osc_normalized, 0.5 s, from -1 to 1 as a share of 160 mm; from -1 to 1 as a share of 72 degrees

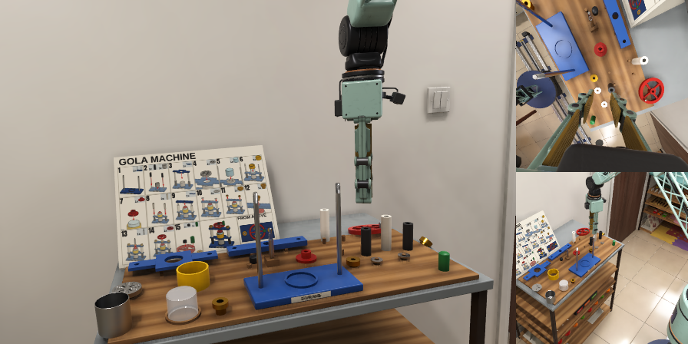R 823 -305 1061, -2 2 -100, 73 -69 -3, 44. Base. Camera 144 268 1270, 90 -41 -18, -42 -90 -6

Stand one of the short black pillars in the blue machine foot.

[0.106, -0.108, -0.268, 0.000, -0.001, 0.067, 0.50, 0.000, 0.000, 0.000]
